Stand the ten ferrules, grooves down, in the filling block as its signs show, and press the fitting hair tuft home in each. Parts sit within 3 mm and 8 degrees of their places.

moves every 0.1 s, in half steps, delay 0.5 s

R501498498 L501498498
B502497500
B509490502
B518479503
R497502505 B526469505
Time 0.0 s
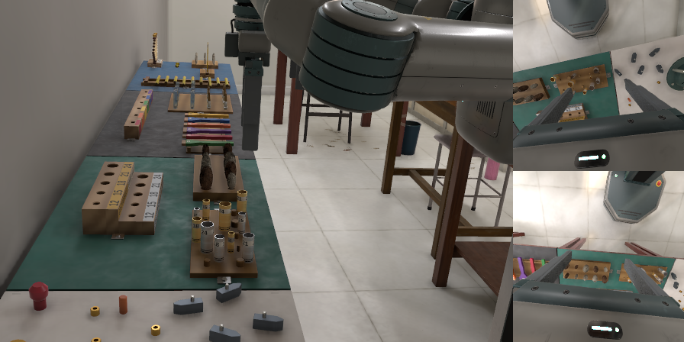C520 R528563573500600500504500400128e558508651 L502567474500600500504500400128e530520397

L496502509 B533460506
B538455507
B541451507
B541451507
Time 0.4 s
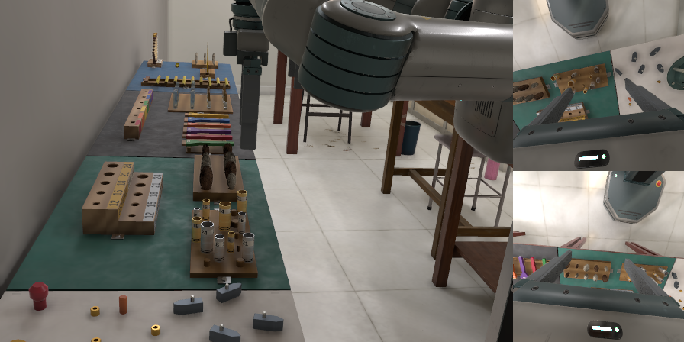C520 R526562575500600500504500400128e556508653 L500567475500600500505500400128e529520398

B540453507
B537457507
B532462506
B524470504
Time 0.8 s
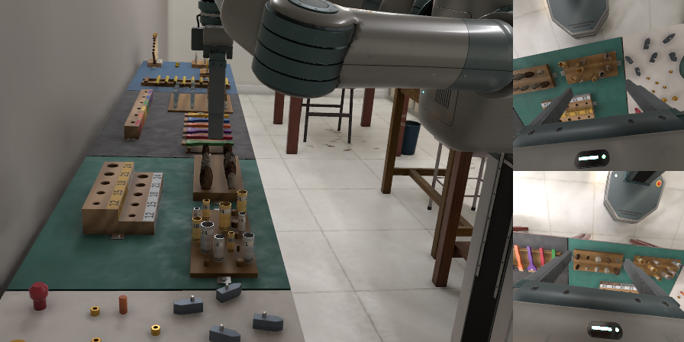C520 R509563590500600500506500400128e540508666 L485568490500600500506500400128e517520411

B516480503
B508491501
hold
hold
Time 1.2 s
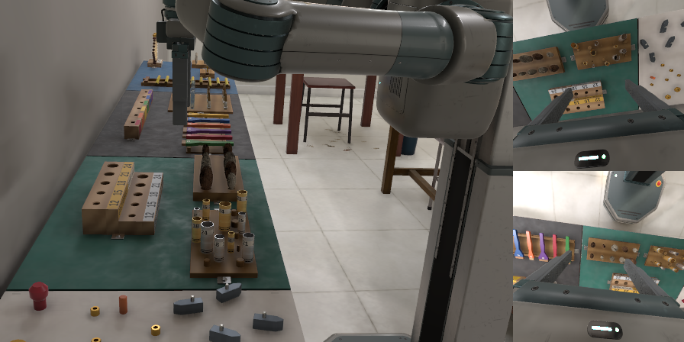C520 R488563608500600500508500400128e515508687 L466568507500600500509500400128e498520431

hold
hold
hold
hold
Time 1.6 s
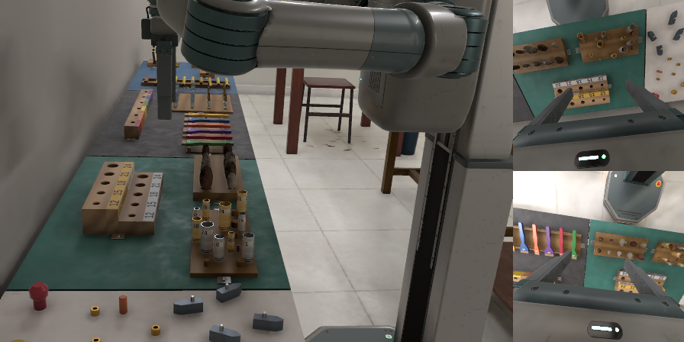C520 R483563612500600500509500400128e509508691 L462567512500600499509499400128e494520435

hold
hold
R504508491500500500460 L512508498500500500460e503492495
R507522480500500500460 L520520496500500500460e508486488
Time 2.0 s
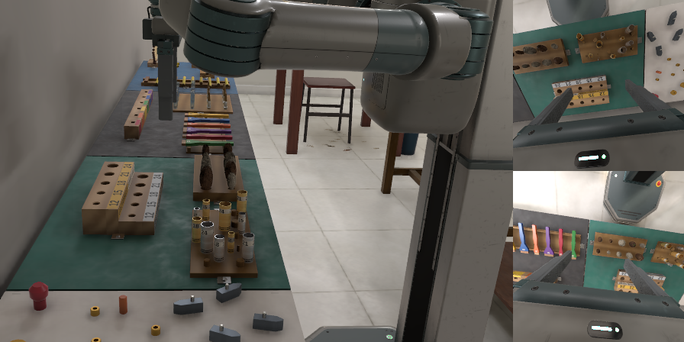C520 R483563612500600500509500400128e510508691 L462567511500600500509500400128e494520435

R510544466500500500460 L538540495500500500460e512498479
R515562448500500500460 L553558492500500500460e515520473
R518580436500500500460 L568576491500500500460e516542468
R521590427500498500490 L576586492502500500481e516552468
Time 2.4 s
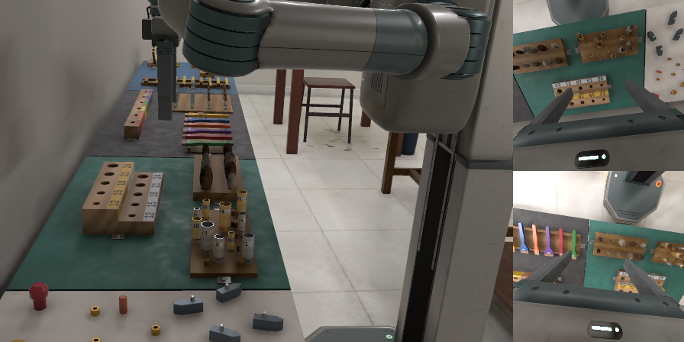C520 R483563612500600500509500400128e510508691 L462567511500600500509500400128e494520435

R522596423 L582594491
R522598423 L584596492
R521598425 L580594493500500500500
R520598431 L576592494
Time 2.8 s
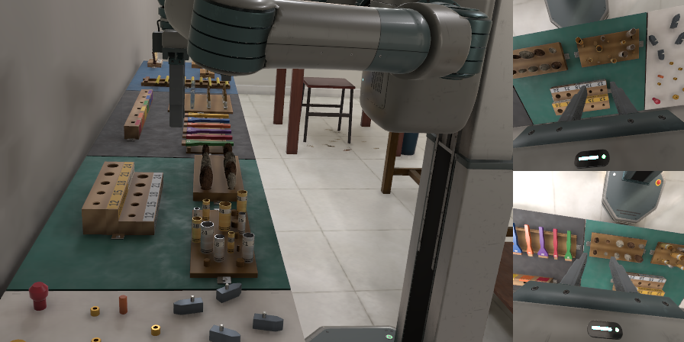C520 R485572605500600500509500400046e504511687 L469576511500600499509499400047e496521431

R518590442e452552442 L564584494
R514578455 L550576495
R509560472 L532558496
R505544485 L518542499
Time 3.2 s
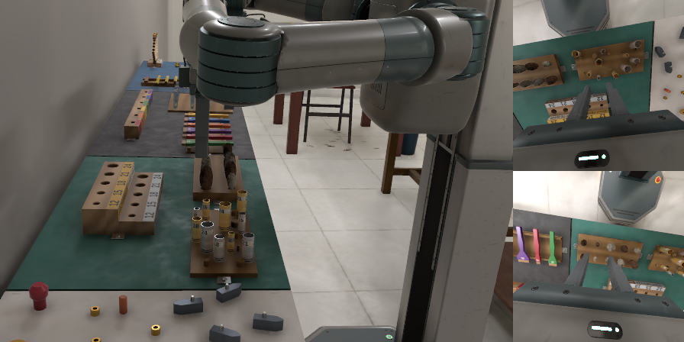C520 R488588592501600500509500400045e493519676 L482592509500600500509500400038e499531427

L508522500
R502510498 L504510501
R502502500500500502500
hold
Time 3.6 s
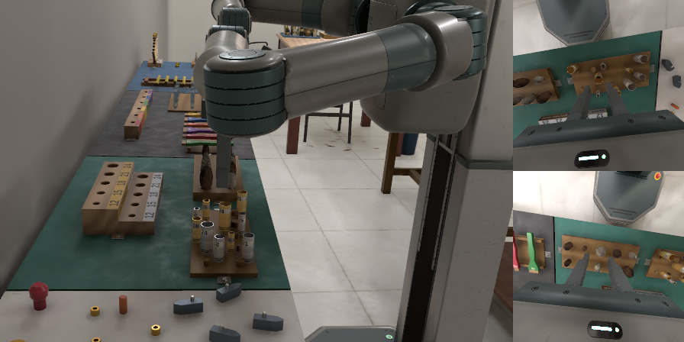C520 R490602584501600500510500400045e487527668 L491605508500600500509500400038e502539425

hold
hold
hold
hold
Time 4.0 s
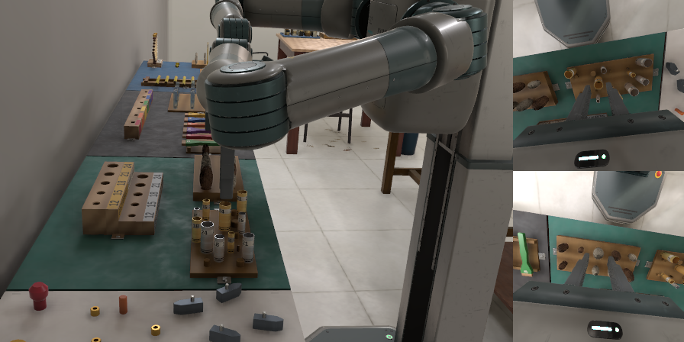C520 R490605583500600500510500400045e486529667 L492608508500600500509500400038e502542425

R504496499 L502496500
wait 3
R500514502 L502514500
R500532502 L502530500500498502500
R500560502 L502552500
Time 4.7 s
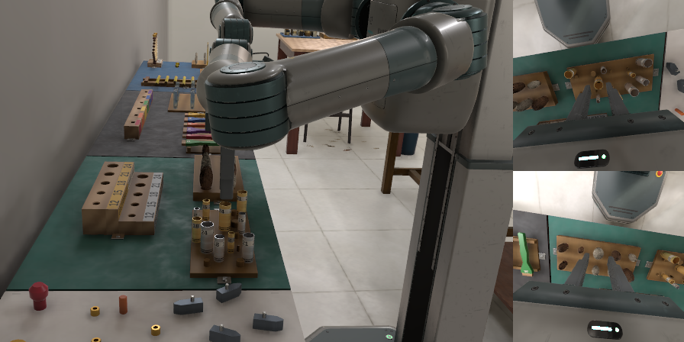C520 R490605583500600500510500400045e486529667 L492608508500600500509500400038e502542425

R500576500 L500562500
R502570500 L500556502
R502550500 L502540502
L502522502
R502510500 L502508500
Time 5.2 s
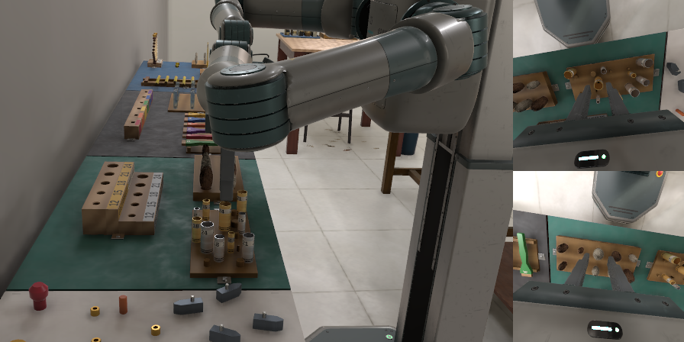C520 R490607583500600500510500400045e486531667 L492610508500600500509500400038e503543425

hold
hold
hold
L502498500500500500462
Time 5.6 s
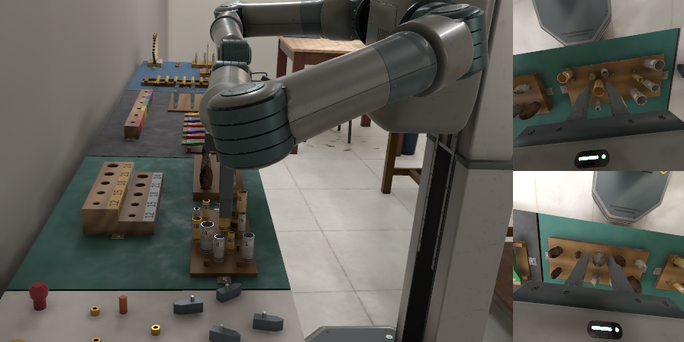C520 R490618584500600501510501400045e487538667 L492619508500600500510500400038e504549425

hold
hold
hold
hold
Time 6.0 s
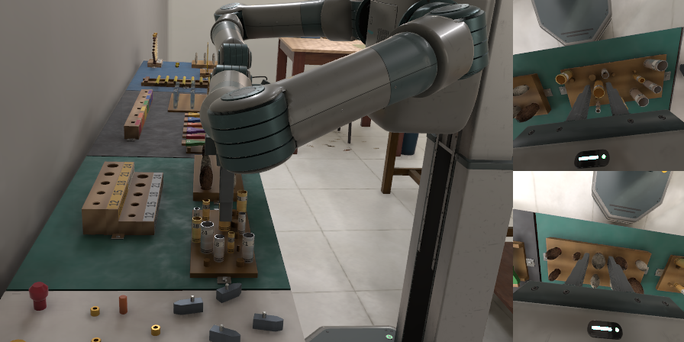C520 R490620584500600500510500400045e487539667 L492620508499600500510500400038e504549425

L502490500
L502480500
L502462500
L498448502
L481430516
L460422534e463446533
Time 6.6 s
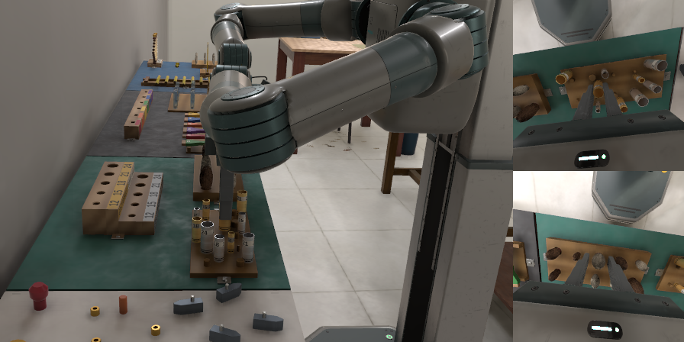C520 R490620584500600500510500400045e487539667 L492620508500600500510500400022e504549425

L429428556
L408444572
L395462583
L388474588
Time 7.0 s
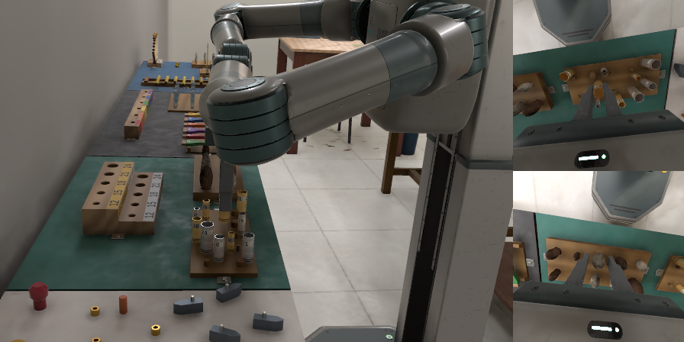C520 R490620584500600500510500400045e487539667 L491614508499600500510500401022e503547425

L386480588
L387486590
L386492588
R502498500 L384494589
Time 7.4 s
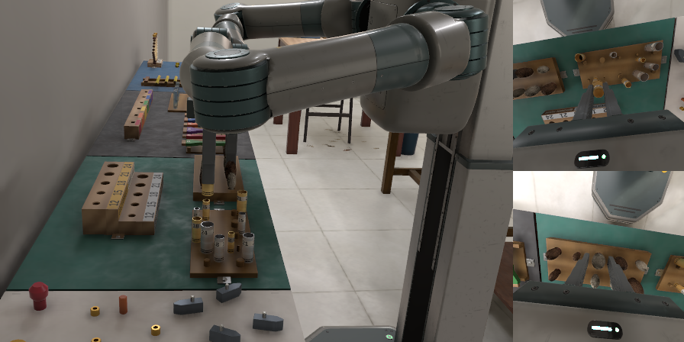C520 R490620584500600500510500400045e487539667 L478603519500600500510500400022e494538436

L384498589
L384498589
L384502589
L386504586
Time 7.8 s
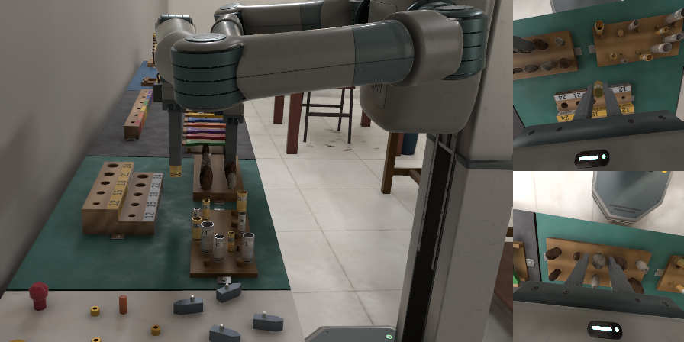C520 R490620584500600500510500400045e487539667 L461601532501600500510500400022e488536449

L397510578
L411516568
L437522546
L462526525
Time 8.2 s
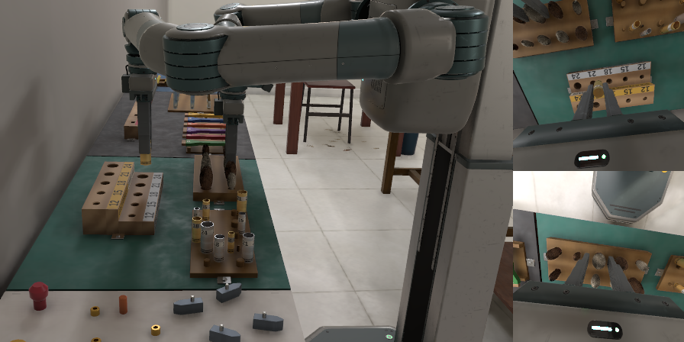C520 R490620584500600500510500400045e487539667 L442600547501600500510500400022e482535469

L483520509
hold
hold
hold
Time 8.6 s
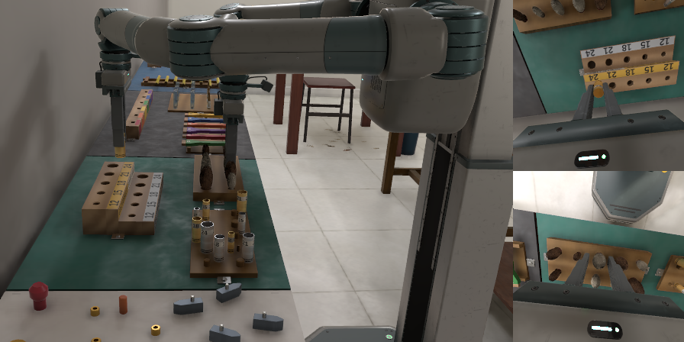C520 R490620584500600500510500400045e487539667 L424602561501600500510500400022e480534497

hold
L500504498
L499508496
L499510496
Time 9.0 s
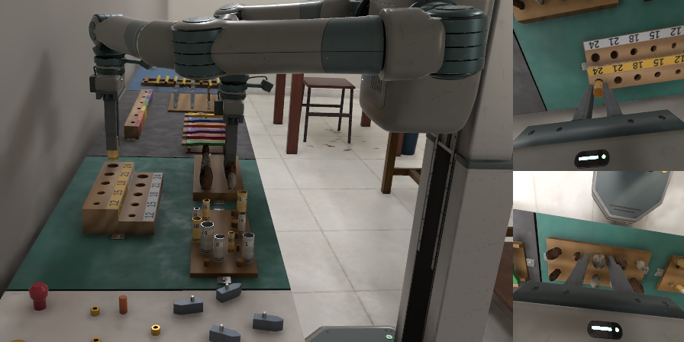C520 R490620584500600500510500400045e487539667 L422605562500600500510500400022e480535500

L502508498
hold
hold
hold
hold
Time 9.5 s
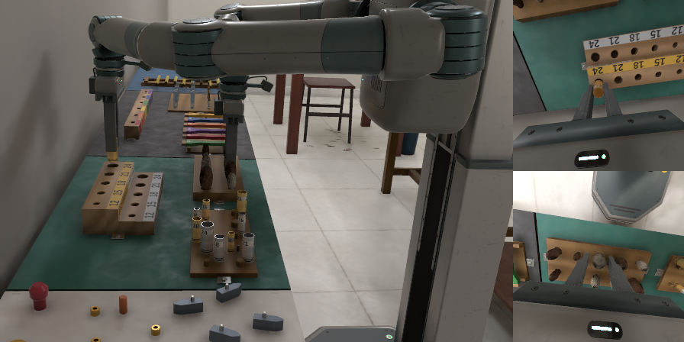C520 R490620584500600500510500400045e487539667 L421606562500600500510500401022e480536500

hold
hold
L503496495
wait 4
L503500495
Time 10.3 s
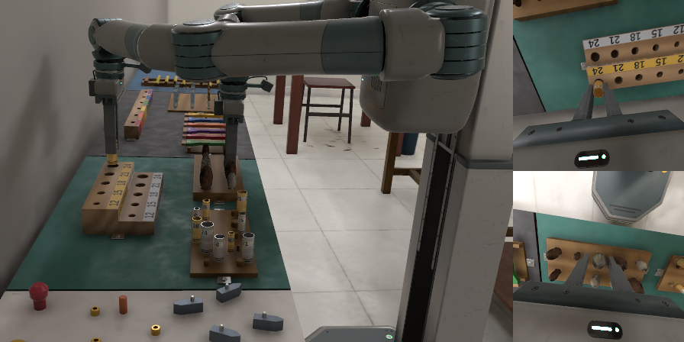C520 R490620584500600500510500400045e487539667 L421607562499600500510500400022e480536500

L503504495
L503508495
L503514495
L503518495
L504522497
L502522498
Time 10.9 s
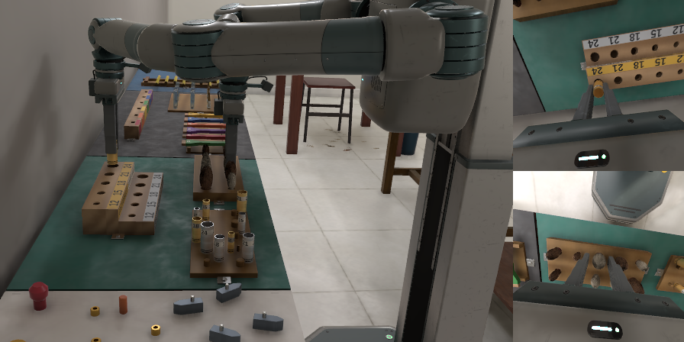C520 R490620584500600500510500400045e487539667 L421607562499600500510500400022e480536500

L503526495
L501514496
hold
L503500495500500500500
